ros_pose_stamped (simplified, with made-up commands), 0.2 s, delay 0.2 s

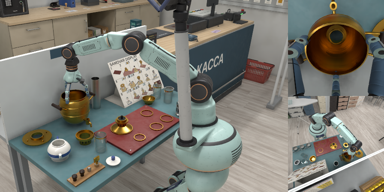R 579 272 159, 0 -1 -100, 58 81 0, 131, tips 0 -72 148, 65 38 147, -64 37 147. Base. Camera -616 1153 879, 56 -70 -44, -77 -64 3
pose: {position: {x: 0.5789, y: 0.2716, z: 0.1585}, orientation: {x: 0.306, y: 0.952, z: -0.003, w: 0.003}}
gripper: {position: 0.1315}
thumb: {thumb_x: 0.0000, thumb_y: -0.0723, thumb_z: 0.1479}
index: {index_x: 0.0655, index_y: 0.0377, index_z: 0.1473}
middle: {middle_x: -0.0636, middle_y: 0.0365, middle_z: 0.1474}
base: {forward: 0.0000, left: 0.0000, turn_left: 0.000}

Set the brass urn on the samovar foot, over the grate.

pose: {position: {x: 0.5594, y: 0.2632, z: 0.1982}, orientation: {x: 0.306, y: 0.952, z: -0.001, w: 0.004}}
gripper: {position: 0.1164}
thumb: {thumb_x: 0.0000, thumb_y: -0.0341, thumb_z: 0.1479}
index: {index_x: 0.0124, index_y: 0.0077, index_z: 0.1439}
middle: {middle_x: -0.0118, middle_y: 0.0071, middle_z: 0.1434}
base: {forward: -0.0002, left: -0.0001, turn_left: 0.000}
